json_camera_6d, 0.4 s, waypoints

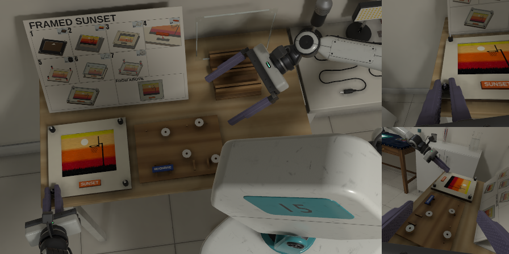R 81 -74 1279, -81 52 26, -42 -84 35, 128. L -380 178 1332, -24 -53 81, 96 -27 11, 15. Base. Camera 2131, 0 -38 -92
{"right": {"position": [0.081, -0.074, 1.279], "rotation": [-0.403, -0.175, -0.898, -0.418, -0.838, 0.351], "gripper": 0.128}, "left": {"position": [-0.380, 0.178, 1.332], "rotation": [-0.158, -0.805, -0.572, 0.957, -0.268, 0.113], "gripper": 0.015}, "base": [0.000, 0.000, 0.000]}

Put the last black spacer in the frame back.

{"right": {"position": [0.081, -0.074, 1.278], "rotation": [-0.403, -0.175, -0.898, -0.418, -0.838, 0.351], "gripper": 0.128}, "left": {"position": [-0.380, 0.178, 1.332], "rotation": [-0.158, -0.805, -0.572, 0.957, -0.268, 0.113], "gripper": 0.030}, "base": [0.000, 0.000, 0.000]}
